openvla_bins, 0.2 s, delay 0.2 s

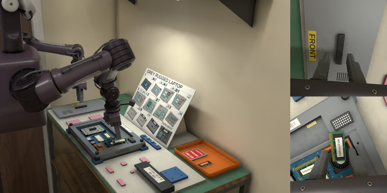R -121 168 1505, 14 89 44, 15 42 -90, 36. L -372 19 1920, -1 93 36, 52 31 -79, 29. Base. Camera 1564, 1 -93 -36

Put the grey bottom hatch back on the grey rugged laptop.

129 134 131 129 127 128 83 128 128 128 128 128 128 66 128 128 128
